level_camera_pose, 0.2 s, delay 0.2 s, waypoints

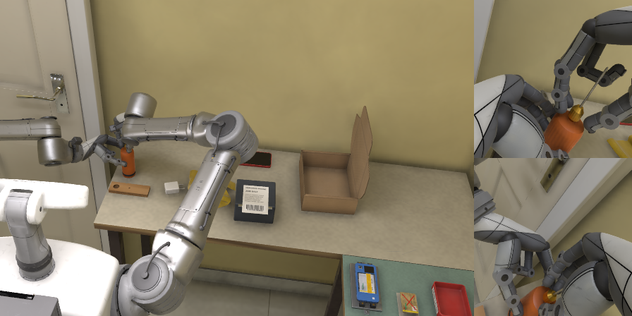R -277 1118 1338, 1 100 0, -52 1 86, 21, tips 16 32 134, 26 69 135, 7 69 135, -11 43 71. L -284 1171 1341, 86 50 -7, -9 1 -100, 34, tips 15 -26 134, 26 -76 135, 6 -75 135, -11 -47 60. Base. Camera 1241, 4 65 76, 100 -6 0
R431780585501600500448501586021t500500500i500500500m500500500r500500500 L429793585586550493491501400034t500500500i500500500m500500500r500500500 B500500500

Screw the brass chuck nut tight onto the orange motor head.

R431780585501600500405501532020t499499501i500500501m500501500r500500501 L429795585586550493491500400019t505458482i496523493m499521492
